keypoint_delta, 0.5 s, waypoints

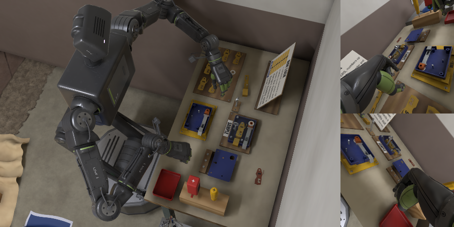R -73 1665 683, -1 100 0, 100 1 8, 0, tips 21 44 80, 18 47 124, 6 44 74, -10 40 66, -22 39 60. L 97 1670 994, -2 97 -23, -50 19 84, 26, tips 15 -19 125, 15 -75 126, 6 -44 74, -10 -40 66, -21 -39 59. Base. Camera 1755, -6 88 47, 100 7 0

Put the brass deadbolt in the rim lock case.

R500500500t500500500i500501501m500500500r500500500l500500500 L593518516524499548481511534t500500500i500500500m500500499r500500500l500500500 B500500500
